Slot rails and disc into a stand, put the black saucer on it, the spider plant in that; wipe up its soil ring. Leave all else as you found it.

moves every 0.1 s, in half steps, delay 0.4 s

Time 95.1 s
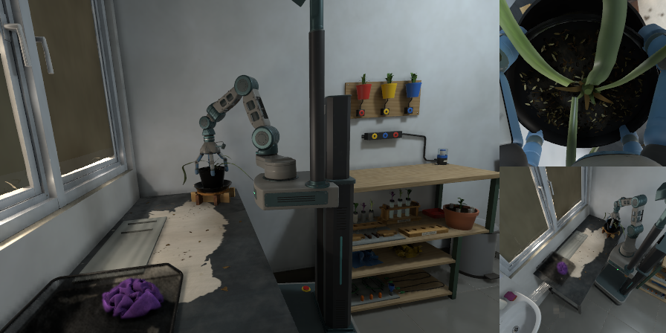C510 R446564589500600501402500479144t500417658i584500658m500580658r417500658e500458564

Rt500491500i508500500m500511500r491500499
Rt500490499i510500499m500513499r489500498
Rt500494500i506500500m500509499r494500500
Rt500498500i502500500r498500500
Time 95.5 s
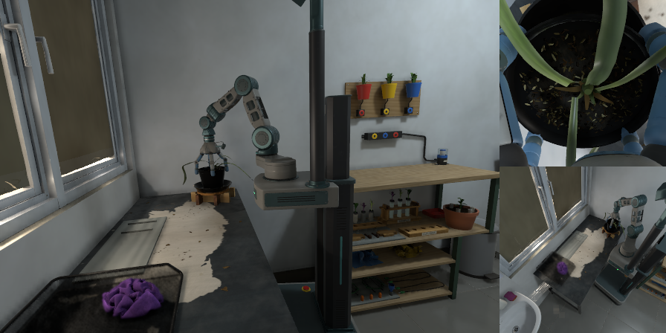C510 R446564589500600501402500479147t500415657i586500657m500581658r415500658e500458564

hold
hold
R500496500
R500484500
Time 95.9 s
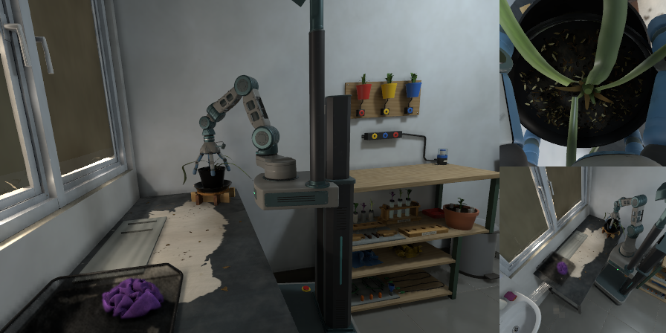C510 R446564589500600500402500479161t500405657i596500657m500594657r404500657e500458564

R500462500
R500432500
R500402500
R500382494500498500500
R495396469498490499500
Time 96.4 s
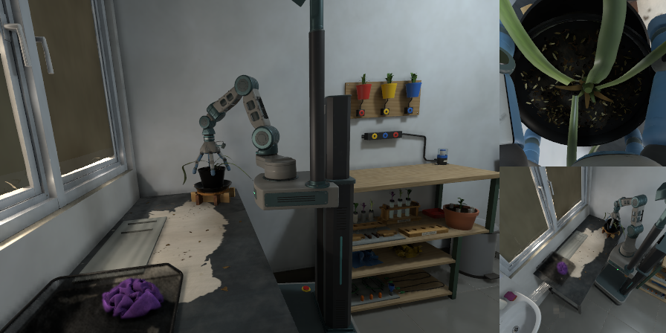C510 R446562589500600500402500479161t500405657i595500657m500594657r406500657e502458563

R489442421498474499500
R482484381498460499500
R482504362500454500500
R483506364500454500500
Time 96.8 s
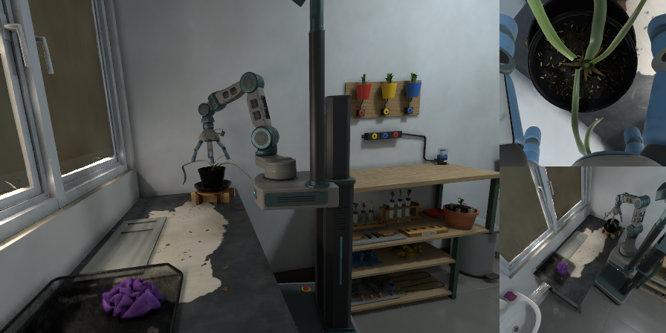C510 R446541588499600501403499478161t500405657i595500657m500594657r405500657e510455559

R483504364498454499500
R485502362498454499500
R486502363498454499500
R489500363498454499500
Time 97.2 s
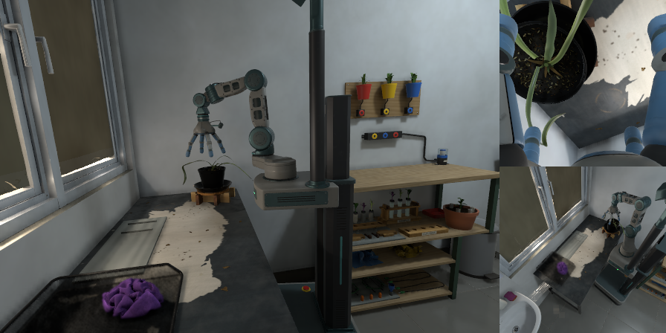C510 R443537567499600500411500455161t500405657i595500657m500594657r405500657e512454554

R487500362498456499500
R486500363499456502500
R486500363499454502500
R488500365498454499500
